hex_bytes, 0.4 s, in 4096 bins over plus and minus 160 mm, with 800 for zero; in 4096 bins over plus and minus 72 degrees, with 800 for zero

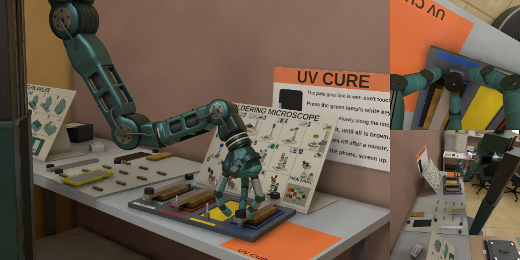R 121 403 1135, 0 100 1, -69 0 72, 44, tips 0 -31 153, 26 15 152, -26 15 152. Base. Camera 467, 0 18 98, 100 -2 0

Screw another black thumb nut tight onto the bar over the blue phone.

7F67FD7FC800800800B42800800800800800800800800800800800800
